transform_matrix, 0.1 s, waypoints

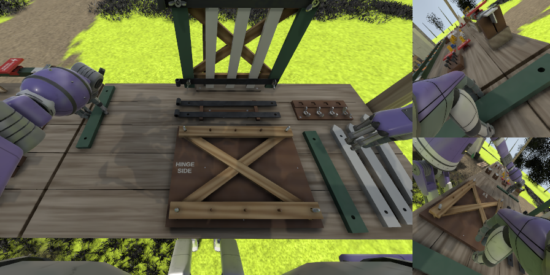R 312 -430 992, 0 0 -100, 3 100 0, 20, tips 15 29 125, 24 64 126, 6 65 126, -10 40 66. L 557 509 836, 0 0 -100, 4 -100 0, 61, tips 15 -9 125, 21 -85 125, 4 -85 125, -13 -85 121. Base. Head 0 60. Camera 138 0 1333, 50 0 -87, 0 -100 0
right matrix: -1.000 0.028 0.001 0.312 0.028 1.000 -0.004 -0.430 -0.001 -0.004 -1.000 0.992; gripper: 0.020; thumb: 0.015 0.029 0.125; index: 0.024 0.064 0.126; middle: 0.006 0.065 0.126; ring: -0.010 0.040 0.066
left matrix: 0.999 0.041 0.002 0.557 0.041 -0.999 0.003 0.509 0.002 -0.002 -1.000 0.836; gripper: 0.061; thumb: 0.015 -0.009 0.125; index: 0.021 -0.085 0.125; middle: 0.004 -0.085 0.125; ring: -0.013 -0.085 0.121
base: 0.000 0.000 0.000
head: 0.002 1.052

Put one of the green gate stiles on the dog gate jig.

right matrix: -1.000 0.023 0.001 0.312 0.023 1.000 -0.006 -0.430 -0.001 -0.006 -1.000 0.992; index: 0.024 0.065 0.126
left matrix: 0.999 0.036 -0.002 0.557 0.036 -0.999 0.003 0.509 -0.001 -0.003 -1.000 0.837; gripper: 0.048; thumb: 0.015 -0.017 0.125; index: 0.021 -0.076 0.125; middle: 0.004 -0.077 0.125; ring: -0.013 -0.076 0.121
head: 0.002 1.049
